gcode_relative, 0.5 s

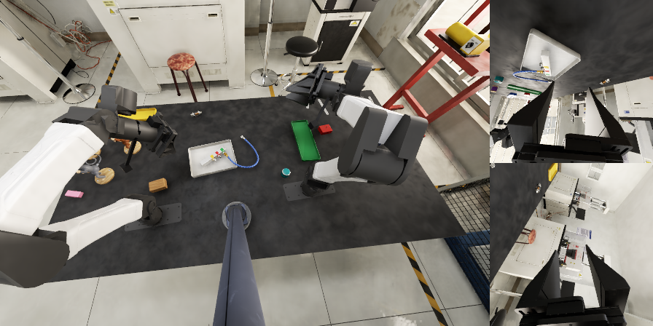R 342 -249 230, 59 81 -4, -34 30 89, 50. L 265 199 135, 34 -48 -81, 86 50 8, 58. Camera -98 -11 625, 45 -8 -89, -18 -98 0

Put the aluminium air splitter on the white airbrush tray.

M2
